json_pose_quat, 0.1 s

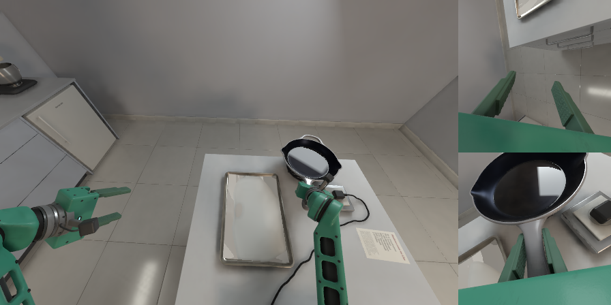R 631 -295 1010, 72 -19 -67, -28 -96 -3, 28. L 413 334 1185, 58 -23 -78, -73 29 -62, 70. Base. Head 6 50. Camera 275 8 1616, 64 7 -77, 10 -99 0
{"right": {"position": [0.631, -0.295, 1.010], "rotation": [0.044, 0.903, -0.134, 0.407], "gripper": 0.028}, "left": {"position": [0.413, 0.334, 1.185], "rotation": [0.185, -0.531, 0.781, -0.271], "gripper": 0.070}, "base": [0.000, 0.000, 0.000], "head": [0.104, 0.872]}

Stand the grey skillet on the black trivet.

{"right": {"position": [0.635, -0.298, 0.997], "rotation": [0.050, 0.882, -0.128, 0.451], "gripper": 0.000}, "left": {"position": [0.415, 0.334, 1.186], "rotation": [0.185, -0.531, 0.781, -0.272]}}
